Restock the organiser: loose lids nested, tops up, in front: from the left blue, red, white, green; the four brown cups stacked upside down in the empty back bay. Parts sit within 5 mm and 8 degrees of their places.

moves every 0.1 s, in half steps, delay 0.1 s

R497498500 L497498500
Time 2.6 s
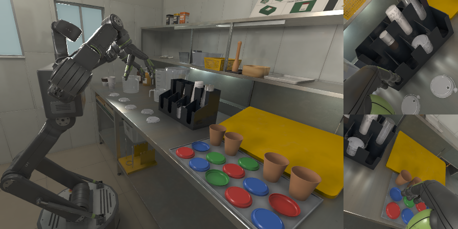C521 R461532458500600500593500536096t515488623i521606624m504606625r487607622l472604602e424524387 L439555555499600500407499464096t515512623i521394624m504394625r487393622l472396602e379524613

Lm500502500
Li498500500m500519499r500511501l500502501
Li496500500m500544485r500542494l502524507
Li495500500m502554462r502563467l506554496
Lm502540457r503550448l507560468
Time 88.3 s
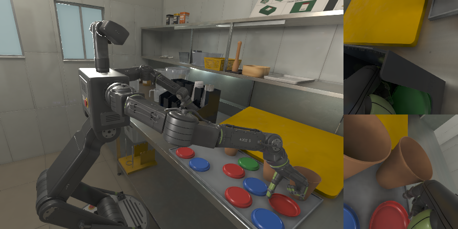C521 R604614373500599483600500498071t515488623i515604624m506544574r490540566l478539560e505552368 L542620536497598518401495514069t515511623i521399625m506457574r490459566l478461560e454544564

hold
hold
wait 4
L497496500
L497490500
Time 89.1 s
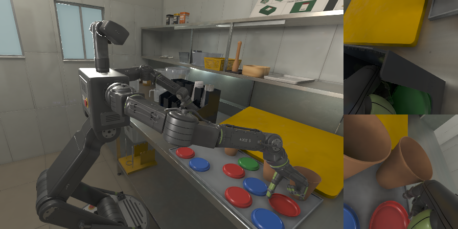C521 R604614373500599483600500498071t515488623i515604624m506544574r490540566l478539560e505552368 L542620536497598518401495514072t515512623i515395624m506457574r490459566l478461560e454544564

L497478500
L497458500
L497438500
L497416500i500499500
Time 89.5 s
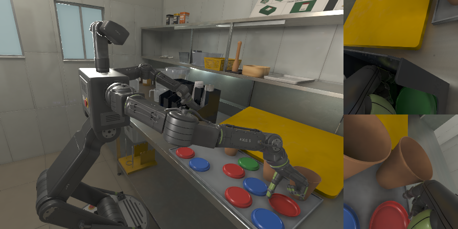C521 R604614373500599483600500498071t515488623i515604624m506544574r490540566l478539560e505552368 L542612535498598519401495514072t515512623i515395624m506457574r490459566l478461560e453540565

L496400502e488448498
L494392501e489444494
L493394497e489452494
L486406492e489458494
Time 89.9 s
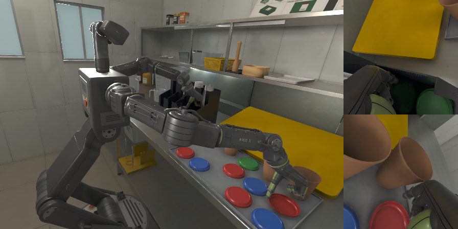C521 R604614373500599483600500498071t515488623i515604624m506544574r490540566l478539560e505552368 L541591535498598519401495514072t515512623i515395624m506457574r490459566l478461560e450529565

L480420489e487458494
L477444487
L479468488
L486486492
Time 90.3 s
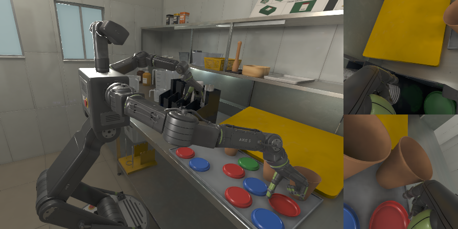C521 R604614373500599483600500498071t515488623i515604624m506544574r490540566l478539560e505552368 L538578533498598519401495514072t515512623i515395624m506457574r490459566l478461560e447522565

hold
L497498500
hold
hold
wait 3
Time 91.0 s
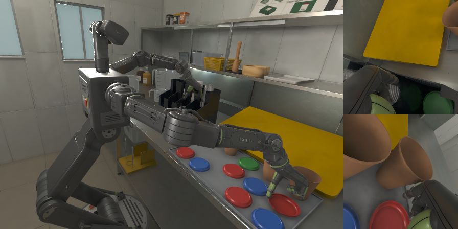C521 R604614373500599483600500498071t515488623i515604624m506544574r490540566l478539560e505552368 L537578532497598519401495513072t515512623i515395624m506457574r490459566l478461560e446522565

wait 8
R494502495
R492508488
R490516487
R490520490498500499500
R494516495
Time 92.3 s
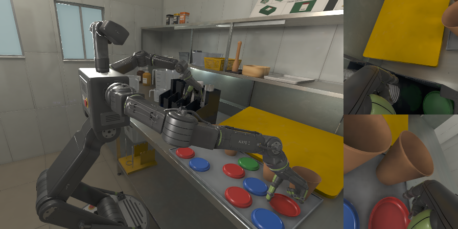C521 R603617371500599483600500498071t515488623i515604624m506544574r490540566l478539560e504553368 L537578532497598519401495513072t515512623i515395624m506457574r490459566l478461560e446522565

R496510499
R498504503
hold
R497496500
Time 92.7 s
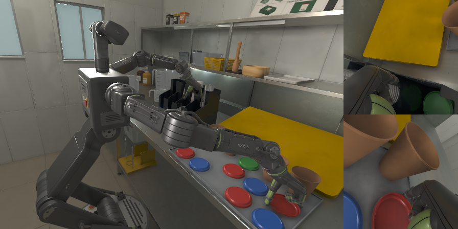C521 R603620370500598482600499498071t515488623i515604624m506544574r490540566l478539560e504553368 L537578532497598519401495513072t515512623i515395624m506457574r490459566l478461560e446522565

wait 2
Rt500510502i500495501
Rt500511502
Rt500507501
Rt500507502i500497501m500500499r500500499l501500499
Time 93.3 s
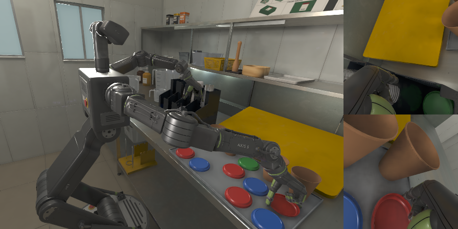C521 R603620370501598482600499498066t515492623i515600625m506544574r490540566l478539560e504553368 L537578532497598519401495513072t515512623i515395624m506457574r490459566l478461560e446522565

Rt501509502i500495501m500500497r500500497l501500497
Ri500496501
Rt500508502m500500497r500500497l500500497
Rm500500497r500500497
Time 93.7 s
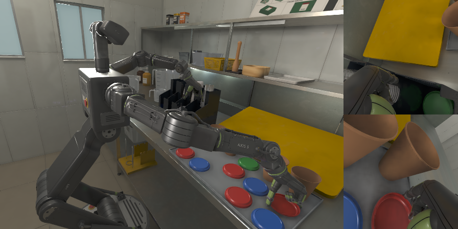C521 R603620370500598482600499498064t515493624i515601625m506544572r490540564l479539557e504553368 L537578532497598519401495513072t515512623i515395624m506457574r490459566l478461560e446522565

Ri500493502m500500497l500501498
L497498500498500499500
R497490500t500506501i500494502m500500497r500501498l500501498 L493498499496498499500
R496478502 L487496500491494498500
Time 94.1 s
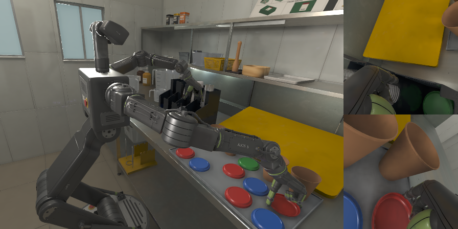C521 R603620370500598482600499498065t515493624i515601625m506544568r490540561l479540555e504553368 L537578532498598518401495513072t515512623i515395624m506457574r490459566l478461560e446522565

R489456507 L478494498481490498500
R482438513 L472492500473488496500
R466426529 L466494501468486495500
R449424544t501509502r500501499 L465492503468484495500
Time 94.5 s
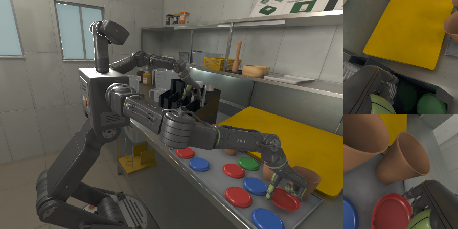C521 R601612371500598482600499498065t515492624i515600626m506544566r490541559l478541553e502552366 L534577532498600506400498508072t515512623i515395624m506457574r490459566l478461560e442523570

R438430555502502504500 L465492505467482497500
R431440560505504509500 L465490508465482495500
R429448566510508516500 L467490509465484495500e456512536
R428454571512512523500 L466490511467484497500
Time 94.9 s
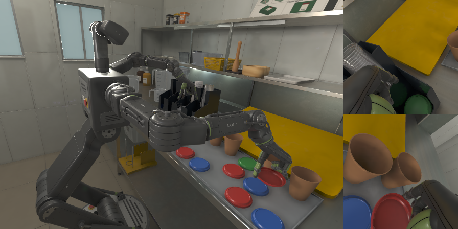C521 R588597384496599485600503496065t515492624i515600625m506544566r490541559l478541553e494552360 L526576532503597478400502493072t515512623i515395624m506457574r490459566l478461560e431527581

R428458573514512527500 L466490514467484497500
R430462575517512529500 L466490514465484495500
R430464577517514529500 L466490514465482495500
R432466579517514529500 L466490514467482497500
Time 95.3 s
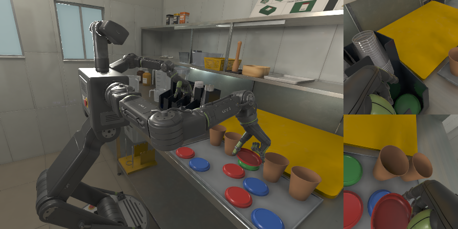C521 R572588400477597498597522489065t515492624i515600625m506544566r490541558l478541553e497550362 L520573534510589455402501480072t515512623i515395624m506457574r490459566l478461560e420531588

R432468582517514529500 L466490514468484495500
R432470582519514531500 L466490514467484494500
R435472584519514531500t499508501 L466490514465484495500
R437472585517514529500 L468490515465484495500
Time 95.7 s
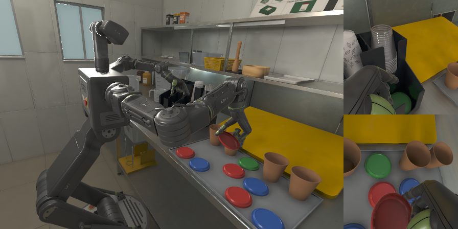C521 R558582418459590514589543484065t515492624i515600625m506544566r490541558l478541553e502549366 L514571536520575437405498468072t515512623i515395624m506457574r490459566l478461560e409537593

R438474587516512531500 L468490515467484497500e449516513
R440476588517512529500e524486527 L468490515467484497500
R442476589517514529500e524482527 L467488512465484495500
R443476590517514529500 L467488512467484494500
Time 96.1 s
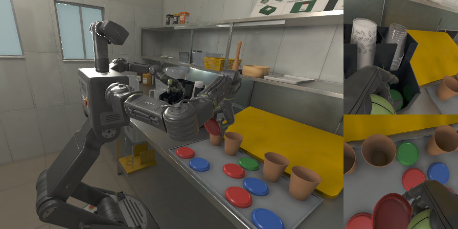C521 R545576438443577530576563483065t514492624i515600625m506544566r490541558l478541553e507546371 L508568539530556423410491458072t515512623i515395624m506457574r490459566l478461560e398541596

R446478593519514528500 L467490512468484495500
R448478594519514528500 L468488511467484497500
R449480592519514528500 L467488509467484497500
R451482594517514529500 L468484508468484495500
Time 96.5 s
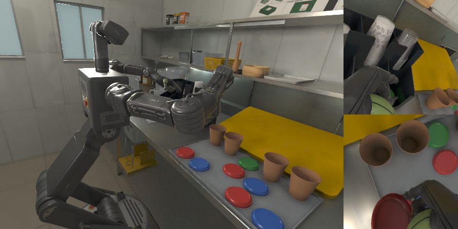C521 R533571458432558545559580485065t514492624i515600625m506544566r490541558l478541553e513545378 L502565541542535416415482450072t515512623i515395624m506457574r490459566l478461560e387545597

R452482595519514528500 L471480498473486496500
R454482596519512528500t501508502e524494537 L478476485477490497500
R454482596519512528500e524496540 L489480478487494497500
R455484597517514527500e525500543 L496486479493496499500
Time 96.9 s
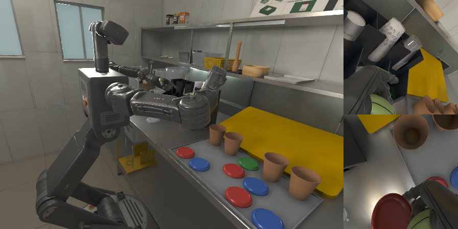C521 R525567477428539557542590491065t514492624i515600625m506544566r490541558l478541553e517544384 L497561541550519415419475447072t515512623i515395624m506457574r490459566l478461560e382547596

R457486599517514527500e523500544 L500492487
R457486599517514527500
R456486600515512522500 L498498499
R456486600513510518500
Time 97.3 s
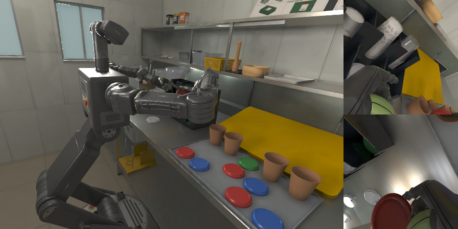C521 R515563502428514568520598500065t515492624i515600625m506544566r490541558l478541553e524545397 L497559538551516416420473446072t515512623i515395624m506457574r490459566l478461560e383548597

R458486597510508513500
R463488588508506509500
R470490566
R479494542502502501500e506488538
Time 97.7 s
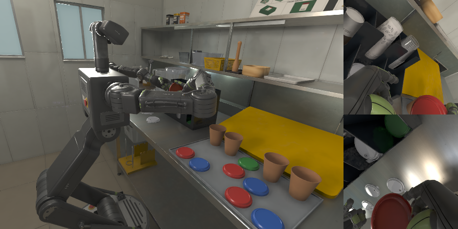C521 R507560520431504572511599506065t515492624i515600625m506544566r490541558l478541553e528545408 L497559538551516416420473446072t515512623i515395624m506457574r490459566l478461560e383548597

R489496520
hold
hold
hold
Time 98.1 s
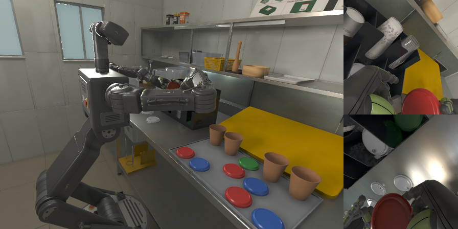C521 R505559526431503572511599506065t515492624i515600625m506544566r490541558l478541553e528543414 L497559538551516416420473446072t515512623i515395624m506457574r490459566l478461560e383548596

hold
hold
R498500496 L500498497
R499500494
L498498496
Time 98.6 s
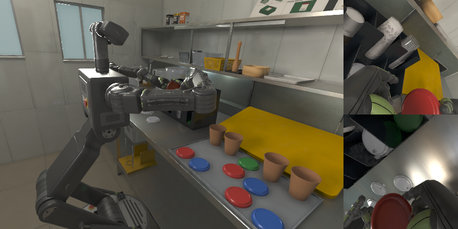C521 R505559526431503572511599506065t515492624i515600625m506544566r490541558l478541553e528543413 L497559538551516416420473446072t515512623i515395624m506457574r490459566l478461560e383548597

hold
hold
hold
L503500490
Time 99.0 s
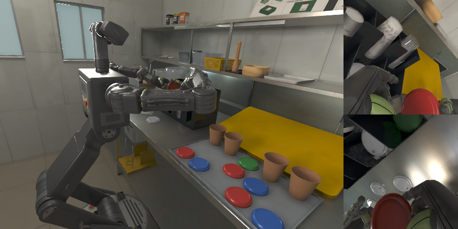C521 R505560526431503572511599506065t515492624i515600625m506544566r490541558l478541553e528544413 L497559538551516416420473446072t515512623i515395624m506457574r490459566l478461560e383548597

L509504479
L515506466500498500500
L518506461
L519502464
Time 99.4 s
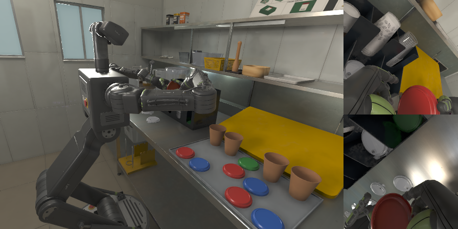C521 R505560526431503572511599506065t515492624i515600625m506544566r490541558l478541553e528544413 L500561532552516416421473446072t515512623i515395624m506457574r490459566l478461560e390551597

L517500470
L510498478e527506498
L507498485e518500499
Le507500501
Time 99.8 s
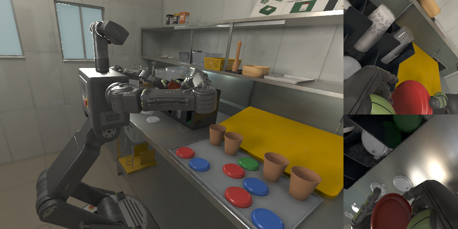C521 R505559526431503572511599506065t515492624i515600625m506544566r490541558l478541553e528543413 L503561527552516416421473446072t515512623i515395624m506457574r490459566l478461560e395553597

L500500497
hold
hold
Lt500493501i500505501
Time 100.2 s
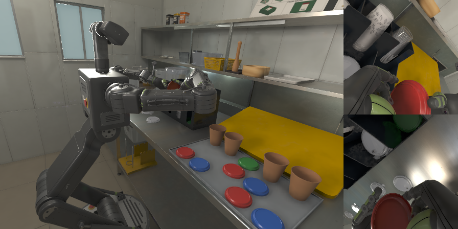C521 R505559526431503572511599506065t515492624i515600625m506544566r490541558l478541553e528543413 L503561527552516416421473445072t515512623i515395624m506457574r490459566l478461560e396553597

hold
Lt500494501i500505501
Lt500496502i499500500
Lt500492503i500503501m500500498r500500498l501499498
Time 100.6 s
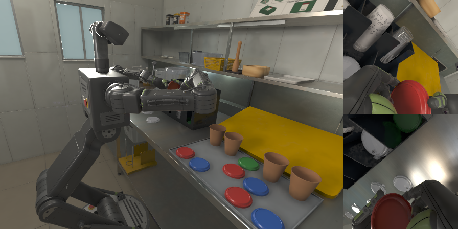C521 R505560526431503572511599506065t515492624i515600625m506544566r490541558l478541553e528543413 L503561527552516416421473445066t515510623i515401626m506457574r490459566l478461560e396553597

Lm500500497r500500497l501500497
Lt500494502m500500497l501500497
Li500504501m500500497r500500497l500500497
Lm500500497r500500497
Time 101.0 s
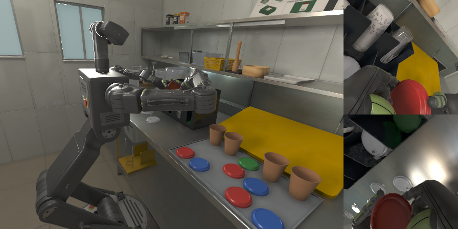C521 R505560526431503572511599506065t515492624i515600625m506544566r490541558l478541553e528543413 L503561527552516416421473446065t515509624i515400626m506456571r490460563l479461557e396553597

Lm500500497r500500497l500499498
hold
Rt500506501i500496501 Lm500499498r500499498l500499499
R497498500t500502500i500499500
Rt500499500i500501500
Rt500497500i500503499
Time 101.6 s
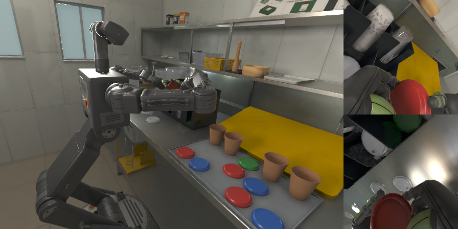C521 R505560526431503572511599506067t515490623i516600625m506544566r490541558l478541553e528543413 L503561527552516416421473446066t515508624i515400626m506455567r490459559l479460554e396553597

R499498494t500497500i500504499
R504498488t500498499
R512498479 L497498500
R523498465t500498500m500500503r500500502l500500502 L491498508501500498500
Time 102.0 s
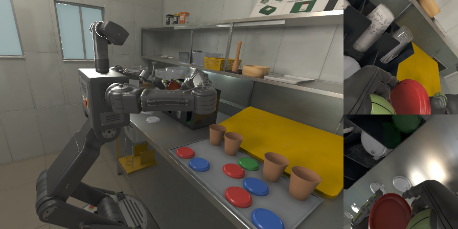C521 R506560524431503572511599506071t515488623i516604624m506544566r490541558l478541553e528544411 L503561527552516416421473445065t515508624i515400626m506455567r490459559l479460554e396553597

R533498452501498498500t500499500i500501499m500500506 L486494514504500498500
R545498454501494493500m500500506 L485482516510504500500
R554500464500490487500t500501500m500500505r500500502l500500502 L488472516519510502500e480442499
R566502476501482480500t500501500 L493460515526512503500e489422494
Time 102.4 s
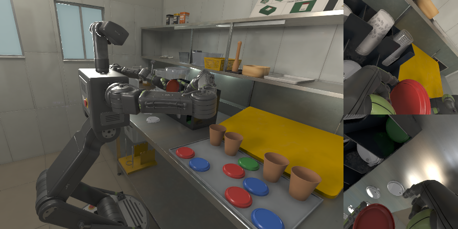C521 R516560515429506570515599507072t515487623i516605624m506544573r490541561l478541556e527545405 L501558531549523416419477446065t515508624i515400626m506455567r490459559l479460554e391547597

R574502485500478474500i500501500r500500502 L499454514530514504500e499430492
R576504489500476472500r500500502l500500502 L500456516535516505500e505446491
R576502489499474469500r500500502 L498460522537518504500
R574502487499474469500r500500502 L496470527536518503500
